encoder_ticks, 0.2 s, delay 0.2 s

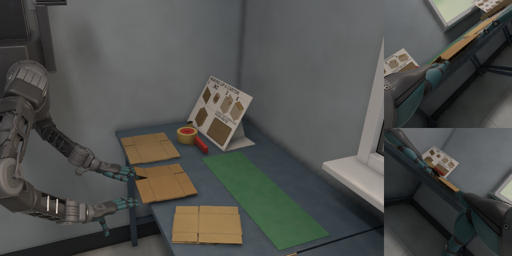R joints -35 63 -38 111 -90 -33 131, 268 -274 750, 40 14 -91, 86 30 42, 96, tips -1 -5 122, 27 143 96, 5 154 102, -17 145 97. L joints -11 16 -59 101 -54 -48 70, 317 -49 754, 32 -10 -94, -91 26 -34, 31, tips 56 -104 75, 27 -145 95, 4 -155 100, -18 -145 96. Torso joints 427. Base. Camera 178 -1431 1652, 29 86 -41, 95 -32 1
1650,2761,1619,3309,1021,1674,3536,96,-1,-5,122,27,143,96,5,154,102,-17,145,97,1924,2227,1375,3192,1436,1502,2840,31,56,-104,75,27,-145,95,4,-155,100,-18,-145,96,427,0,0,2048

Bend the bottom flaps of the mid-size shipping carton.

1721,2699,1573,3200,890,1671,3652,96,-1,-5,122,27,143,96,5,154,101,-17,145,97,1928,2222,1379,3176,1476,1501,2820,16,56,-104,75,27,-143,98,6,-142,113,-18,-138,104,427,0,0,2048
